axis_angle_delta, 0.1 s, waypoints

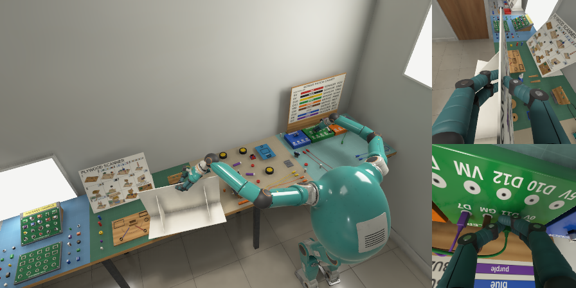R 720 -327 876, 57 8 -82, -26 96 -8, 0, tips 0 -6 143, 12 -1 142, -12 17 149. L 287 850 1216, 15 77 -62, 98 -18 2, 0, tips 0 5 145, 12 -11 145, -12 -6 145. Base. Camera -689 894 2305, 73 -20 -66, -33 -94 -8

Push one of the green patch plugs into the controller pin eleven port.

right position: -0.1 0.0 0.2; rotation: -0.53 0.79 0.32 0.2; gripper: 0.1; thumb: 0.0 -0.3 -0.1; index: 0.0 0.4 0.0; middle: 0.0 0.3 -0.1
left position: -0.1 -0.1 0.1; thumb: 0.0 -2.6 -1.7; index: 0.0 2.0 -1.0; middle: 0.0 2.8 -1.9
base: 0.0 0.0 0.0
